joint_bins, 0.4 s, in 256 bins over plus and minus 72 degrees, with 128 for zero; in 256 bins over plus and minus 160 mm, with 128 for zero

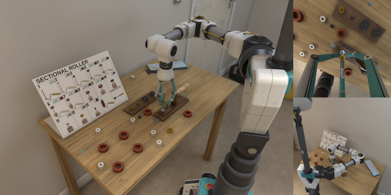R joints 92 52 -88 121 -92 91 5, 409 -146 870, 0 0 -100, -44 -90 0, 19, tips 0 -15 199, 14 8 199, -14 8 199. Torso joints 285. Base. Camera 240 731 1555, 23 -77 -59, -96 -29 1

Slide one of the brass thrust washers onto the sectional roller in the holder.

123 128 126 127 122 124 128 6 128 128 128 129 129 128 128 128 128 128 128 128 128
